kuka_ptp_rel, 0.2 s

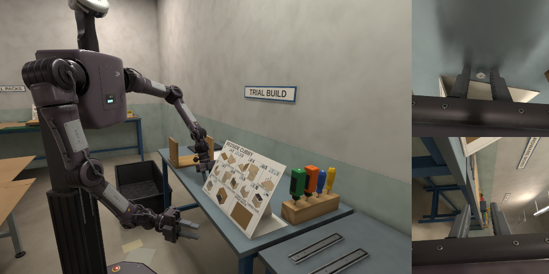R joints 9 2 -75 34 82 -5 -35, 475 -157 41, 97 -26 0, 1 1 100, 30. L joints 69 51 -122 79 -20 3 70, 488 284 15, 24 -28 -93, 76 65 0, 30. Torso joints 878. Base. Camera 578 -801 556, -10 96 -24, 99 10 0

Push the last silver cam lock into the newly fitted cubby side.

R: PTP_REL {A1 -0.02, A2 0.05, A3 -0.01, A4 0.07, A5 0.02, A6 -0.01, A7 0.00}
L: PTP_REL {A1 0.02, A2 0.03, A3 0.00, A4 0.08, A5 -0.01, A6 -0.07, A7 0.00}
L: GRIP(0.0)
